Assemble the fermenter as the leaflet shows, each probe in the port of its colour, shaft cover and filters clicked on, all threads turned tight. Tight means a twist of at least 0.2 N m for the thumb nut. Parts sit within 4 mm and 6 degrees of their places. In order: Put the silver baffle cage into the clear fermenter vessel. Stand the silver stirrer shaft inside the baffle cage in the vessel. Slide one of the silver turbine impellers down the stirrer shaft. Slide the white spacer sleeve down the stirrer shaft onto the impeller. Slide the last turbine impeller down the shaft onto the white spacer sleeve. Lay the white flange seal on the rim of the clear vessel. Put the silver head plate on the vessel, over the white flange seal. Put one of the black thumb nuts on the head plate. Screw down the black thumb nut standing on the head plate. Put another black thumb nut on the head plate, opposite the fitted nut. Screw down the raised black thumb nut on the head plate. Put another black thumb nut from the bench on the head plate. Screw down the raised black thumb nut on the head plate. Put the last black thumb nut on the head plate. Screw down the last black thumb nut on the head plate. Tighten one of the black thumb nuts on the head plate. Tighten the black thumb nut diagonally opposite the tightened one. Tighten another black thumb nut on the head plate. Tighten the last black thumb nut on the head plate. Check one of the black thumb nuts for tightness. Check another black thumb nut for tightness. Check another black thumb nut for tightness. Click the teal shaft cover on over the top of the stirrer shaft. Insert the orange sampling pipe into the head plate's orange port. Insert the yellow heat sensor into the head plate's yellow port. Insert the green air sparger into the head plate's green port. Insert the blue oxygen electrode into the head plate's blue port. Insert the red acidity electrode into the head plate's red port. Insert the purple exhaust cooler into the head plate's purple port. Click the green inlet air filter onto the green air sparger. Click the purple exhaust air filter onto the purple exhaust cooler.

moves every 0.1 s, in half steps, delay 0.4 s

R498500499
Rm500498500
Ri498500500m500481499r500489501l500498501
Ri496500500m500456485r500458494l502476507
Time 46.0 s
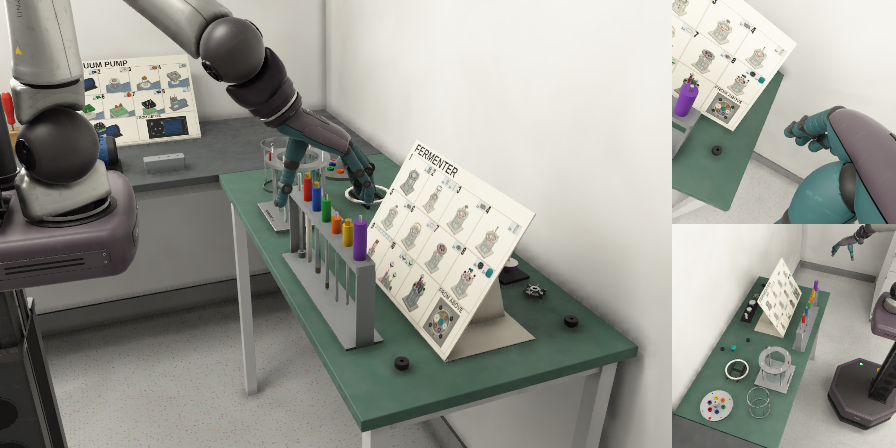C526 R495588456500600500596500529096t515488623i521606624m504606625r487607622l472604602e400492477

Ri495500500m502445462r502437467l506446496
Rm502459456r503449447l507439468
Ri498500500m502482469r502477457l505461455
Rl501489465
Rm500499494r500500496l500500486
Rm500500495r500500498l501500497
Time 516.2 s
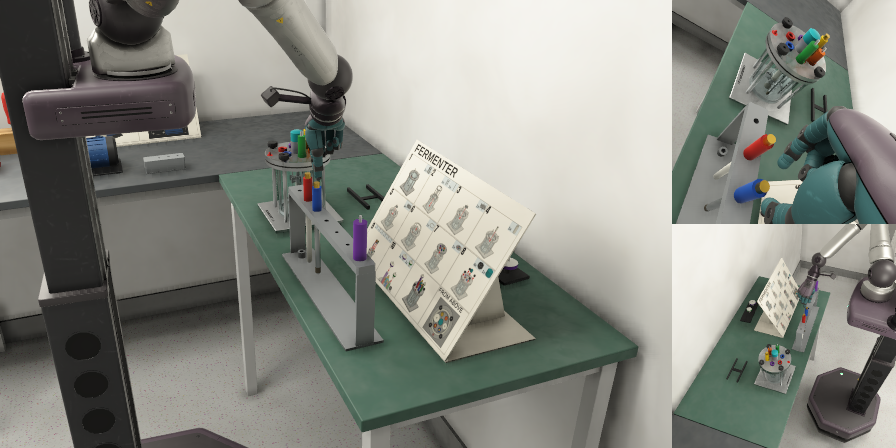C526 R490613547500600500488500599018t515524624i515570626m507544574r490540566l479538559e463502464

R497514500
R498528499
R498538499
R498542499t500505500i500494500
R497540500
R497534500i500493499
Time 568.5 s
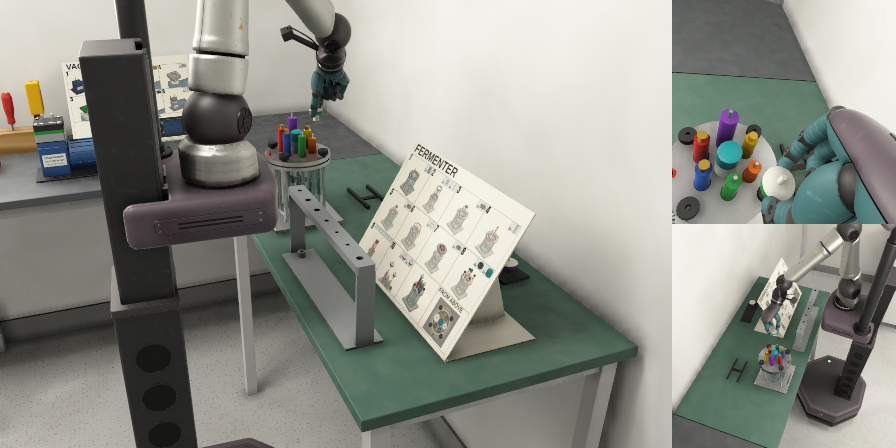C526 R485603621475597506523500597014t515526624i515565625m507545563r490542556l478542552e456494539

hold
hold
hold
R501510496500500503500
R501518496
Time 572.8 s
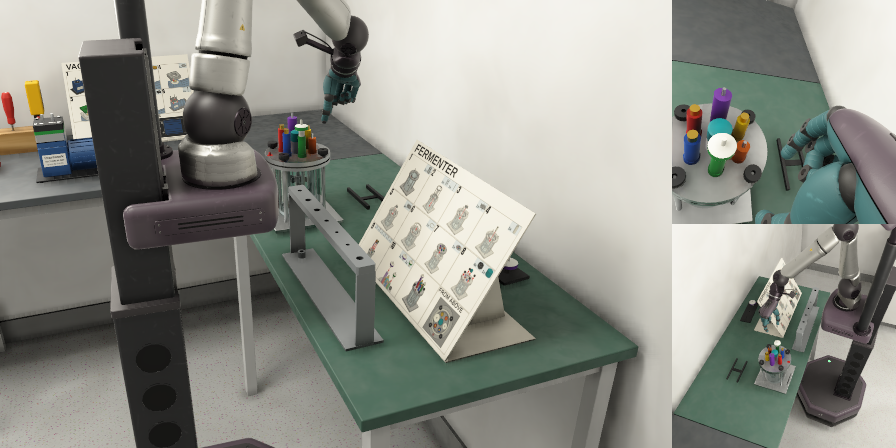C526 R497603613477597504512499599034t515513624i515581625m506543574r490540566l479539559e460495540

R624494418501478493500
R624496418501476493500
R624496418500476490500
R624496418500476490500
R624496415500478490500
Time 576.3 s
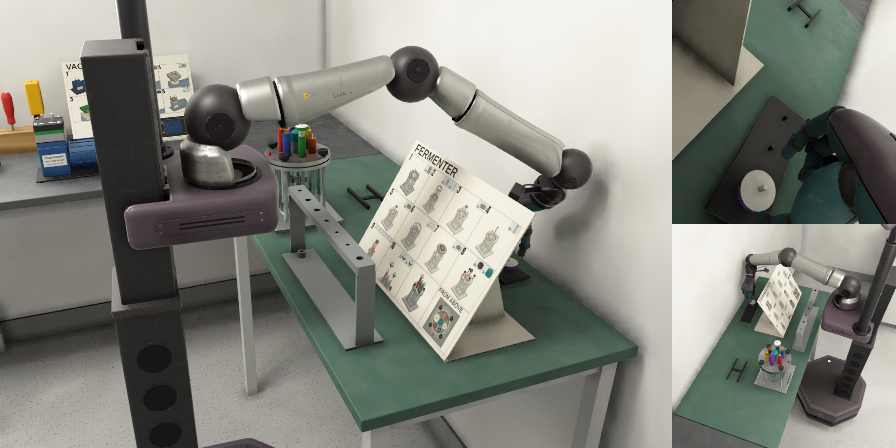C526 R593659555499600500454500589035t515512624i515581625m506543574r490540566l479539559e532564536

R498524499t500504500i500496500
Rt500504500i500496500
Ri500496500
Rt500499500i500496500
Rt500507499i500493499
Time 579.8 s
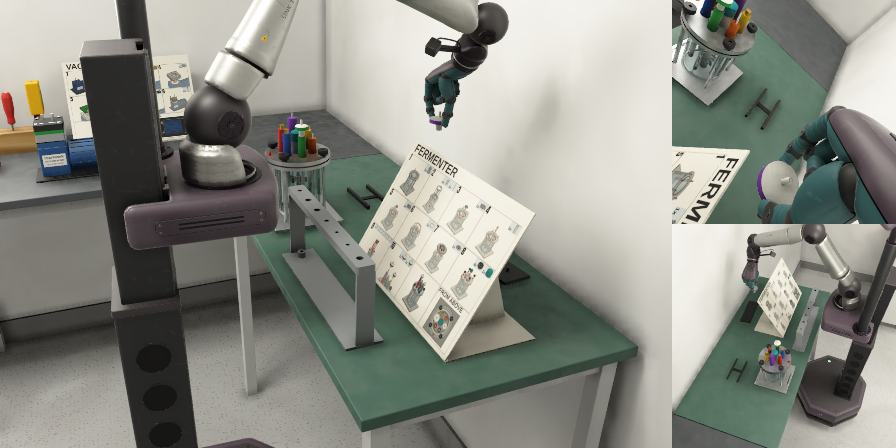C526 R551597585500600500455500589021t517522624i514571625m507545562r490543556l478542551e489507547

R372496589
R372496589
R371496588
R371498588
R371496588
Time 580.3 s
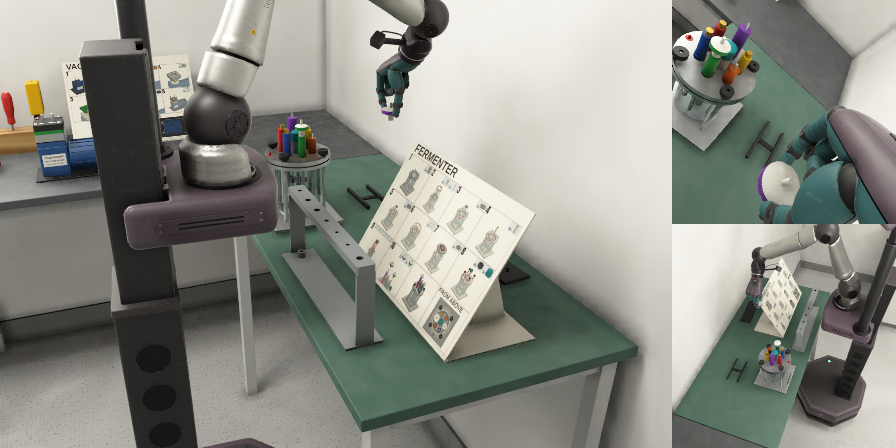C526 R527597602500600500455500589022t515521624i514571625m507545562r490543556l478542551e474500547

R371498588
R371496591
R372498589
R378502586
R387508578
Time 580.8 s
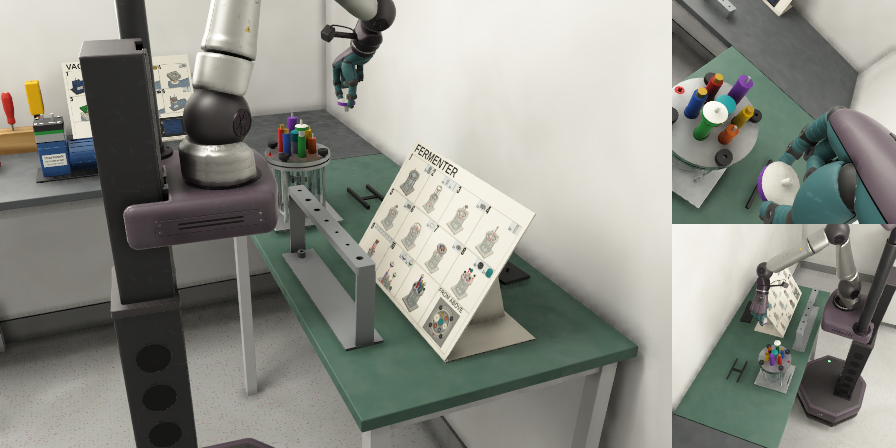C526 R502597620500600500455500589022t515521624i514571625m507545562r490543556l478542551e464497546

R415520557
R446530534
R473526514
R489516504
hold
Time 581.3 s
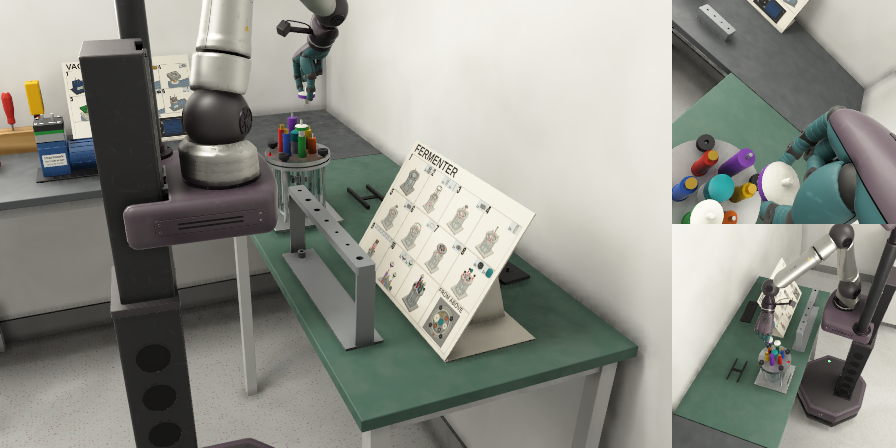C526 R478597637500600500455500589022t515521624i514571625m507545562r490543556l478542551e457498550

hold
hold
hold
R498508493
R496518492499500502500
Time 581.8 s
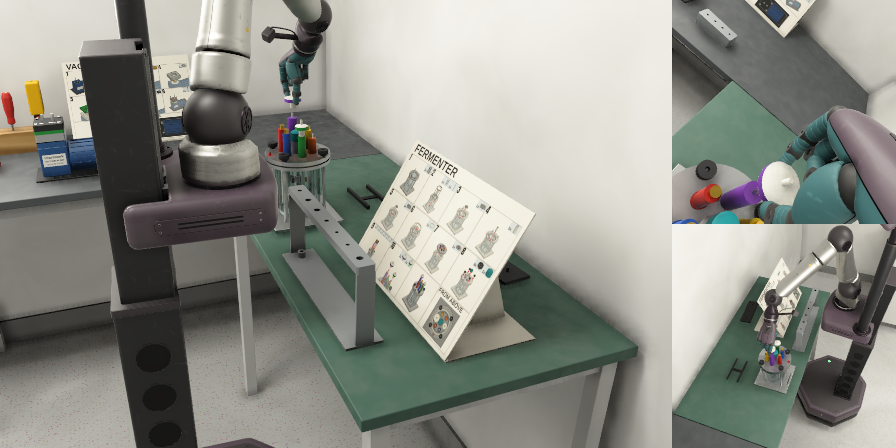C526 R472601642500600500455500589022t515521624i514571625m507545562r490543556l478542551e456499553

R496526492
R497526495
R498524496
R498520496
R500518497
R500518497
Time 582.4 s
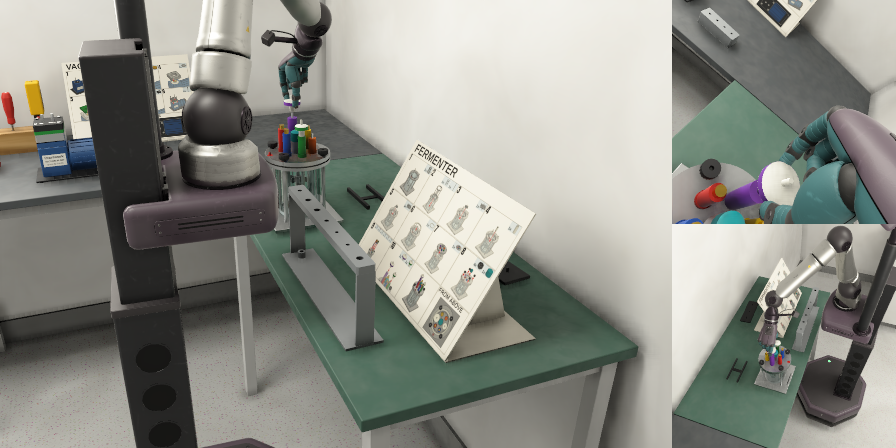C526 R471604641500600500455500589022t515521624i514571625m507545562r490543556l478542551e457499554

R500516497
R500520497
R500520497
hold
hold
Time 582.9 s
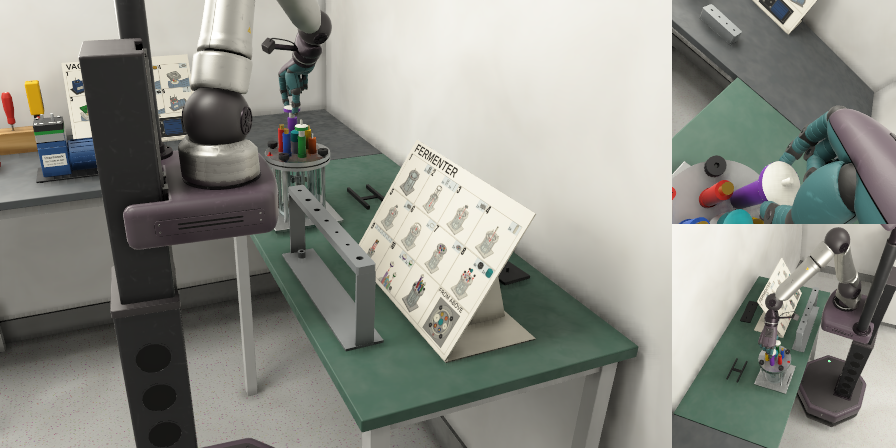C526 R471607641499600500455500589022t515521624i514571625m507545562r490543556l478542551e458500556

hold
R500512497t502520495i503481495
R500508497t501500500i500499500
R500504497t500498500i500502500
R501496496t500497500i500504500
R501470496t499492500i500509500m500499503r500499502l500499501
R499446494t500493500m500499506r500500504l501498505
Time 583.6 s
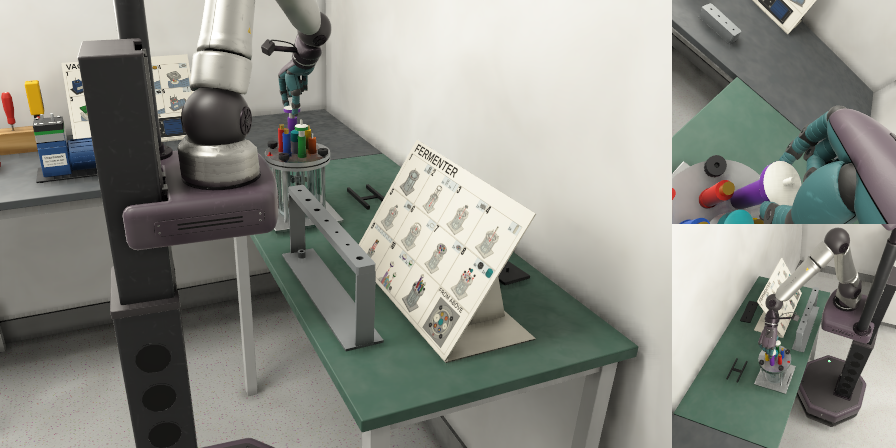C526 R471608642500600500455500589022t515521624i514570625m507545562r490543556l478542551e458501557

R498434496t500497500i501504500r500499504l501499503
R498440496m499500506r500498506l501498505
R498456499m499500506r500498505l501499504
Rt500501500r500499504
Rm500500503r500500502l500500502
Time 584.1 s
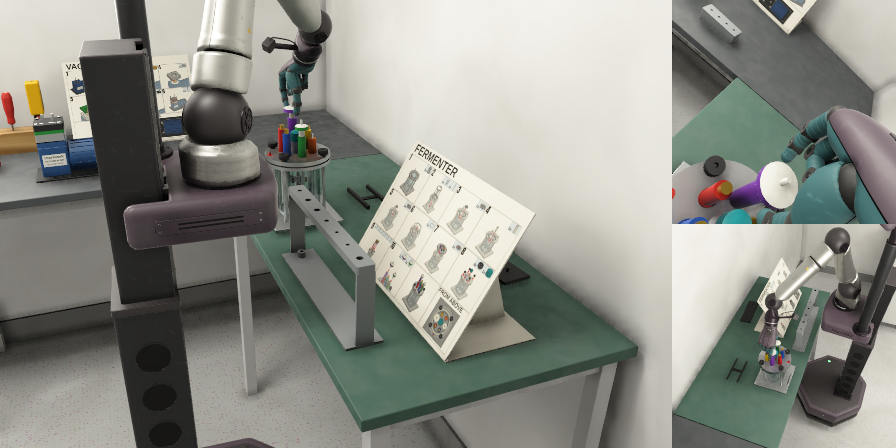C526 R471605641499600500455500589034t515513624i514579625m507544565r490542558l478541553e457500555

Rr500500502
hold
hold
R498474493t500488500i500512500
R494450485t500486500i500515500
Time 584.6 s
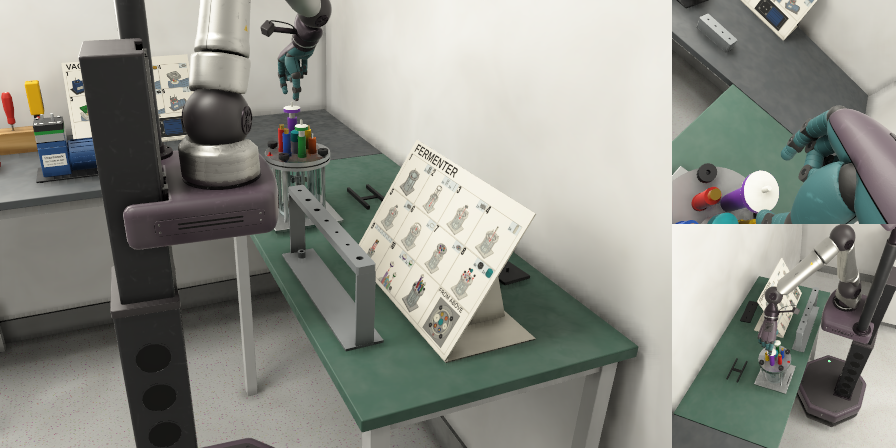C526 R471598641499600500455500589033t515514624i515580625m506544573r490540565l479539559e455498551

R488426461i500512500
R481420438t500494500
R478432430
R481450438
R486472457
hold
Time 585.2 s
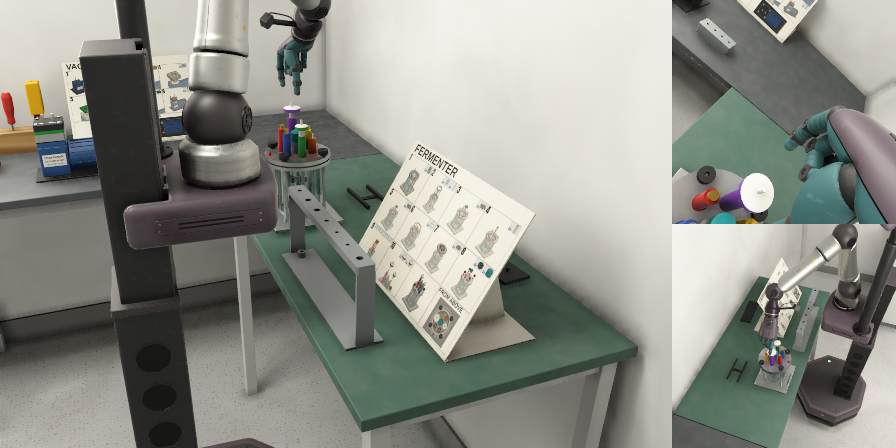C526 R471592640499600500455500589052t515501624i515593625m506544574r490540566l478539559e454496547

hold
hold
hold
hold
hold
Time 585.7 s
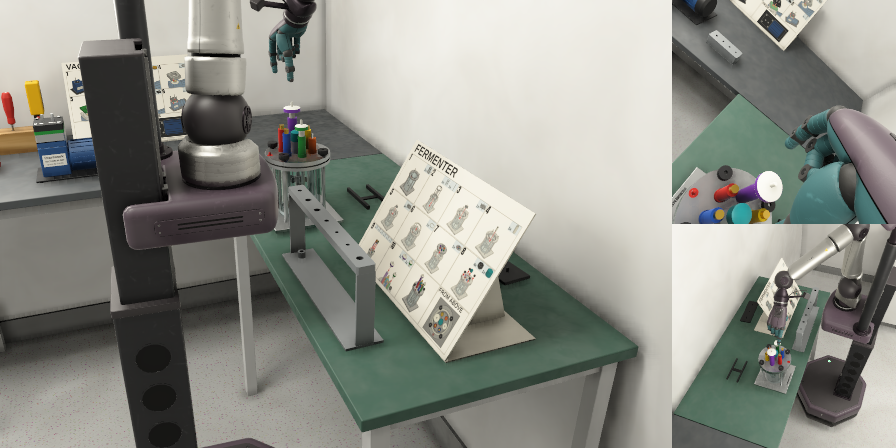C526 R467583630499600500455500589055t515499624i515594625m506544574r490540566l478539559e451493534

hold
hold
R501500496
hold
hold
R500498497
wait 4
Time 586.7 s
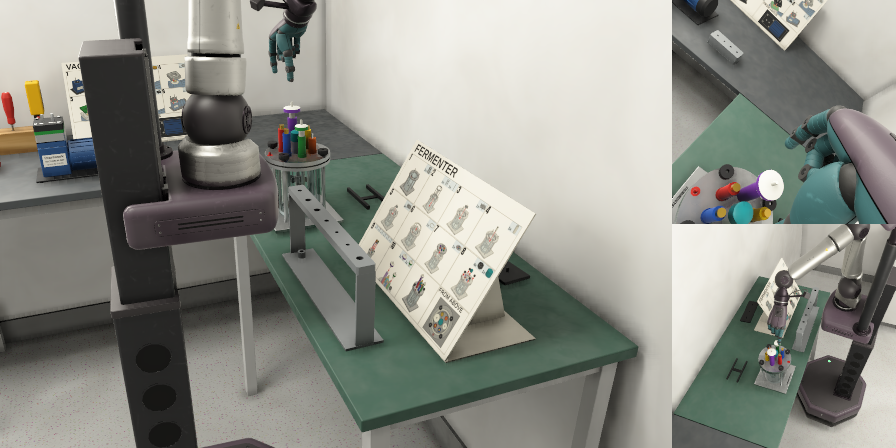C526 R468583629499600500455500589055t515499624i515594625m506544574r490540566l478539559e451493534

hold
hold
hold
hold
hold
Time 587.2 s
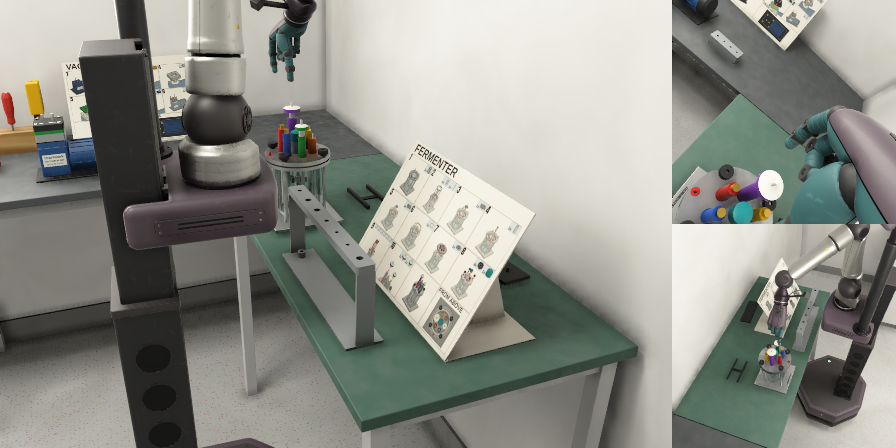C526 R468583629499600500455500589055t515499624i515594625m506544574r490540566l478539559e451493534

done
